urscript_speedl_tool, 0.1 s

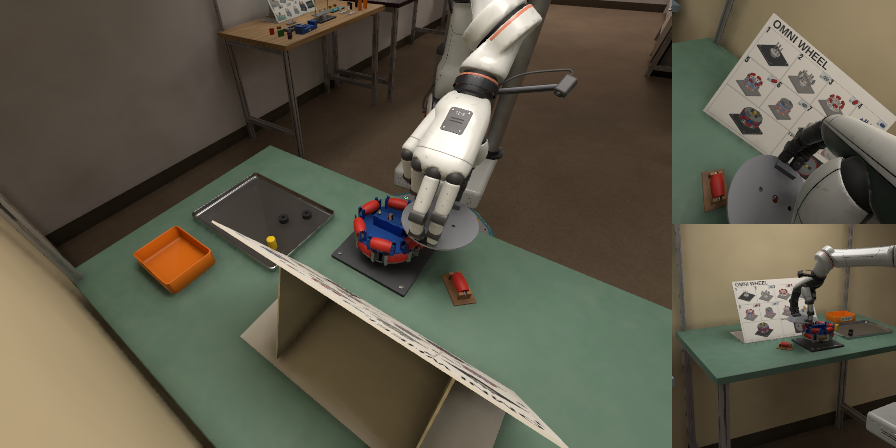R 168 401 420, -2 100 0, -60 -1 -80, 102, tips 21 5 177, 34 128 178, 10 129 178, -14 60 80, -31 60 73. Camera 555, -4 71 71, 100 5 0

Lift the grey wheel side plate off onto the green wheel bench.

speedl(in_tool([0.227, -0.021, 0.004, -0.03, 0.05, -0.11]), a=5)
rq_move(91)
set_thumb([0.000, 0.000, 0.000])
set_index([0.000, 0.000, 0.000])
set_middle([0.000, 0.000, 0.000])
set_ring([0.000, 0.000, 0.000])
set_little([0.000, 0.000, 0.000])
